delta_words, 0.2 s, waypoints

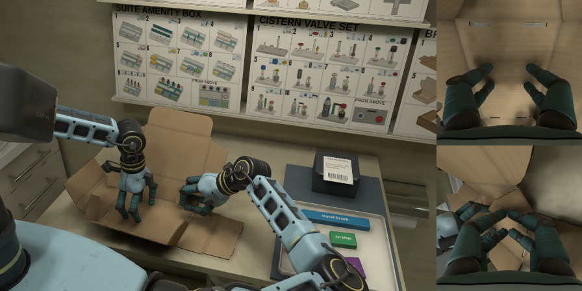R -63 647 725, -68 67 31, 65 74 -17, 0, tips 19 -11 129, 19 5 127, -19 6 128, -19 -10 128. L -195 673 722, 0 100 0, 34 0 94, 53, tips 18 35 131, 19 -34 131, -19 -34 131, -19 34 131. Base. Camera 690, 1 55 84, 100 -2 0

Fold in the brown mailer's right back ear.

R right 7 up 3 near 2 tipaway 0 close 1t500503499i500495498m500495498r500505498 L left 1 down 9 tipaway 0 open 2t500499500i500498501m500502501r500503501 B500500500
